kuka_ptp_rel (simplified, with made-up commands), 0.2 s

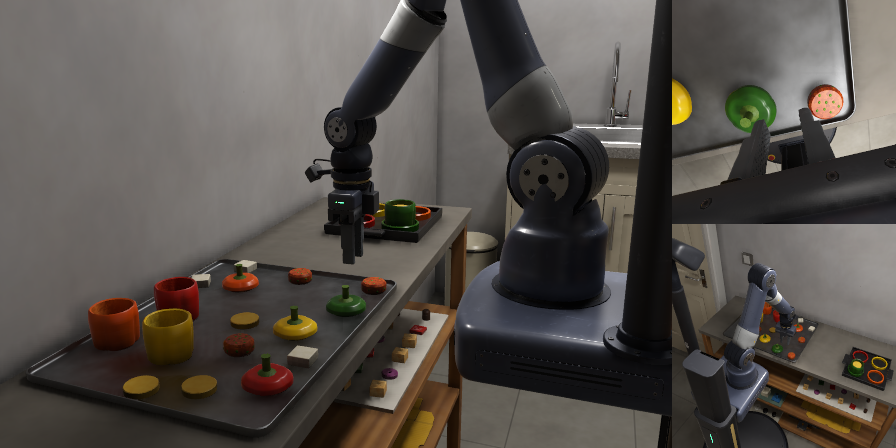R joints 13 32 111 0 38 -15, 399 -77 94, 0 0 -100, 3 -100 0, 32. Torso joints 580. Base. Camera -3 917 461, 38 -88 -28, -92 -39 -3

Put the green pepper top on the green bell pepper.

PTP_REL {A1 -5.75, A2 0.91, A3 1.98, A4 -0.71, A5 -2.93, A6 7.34}
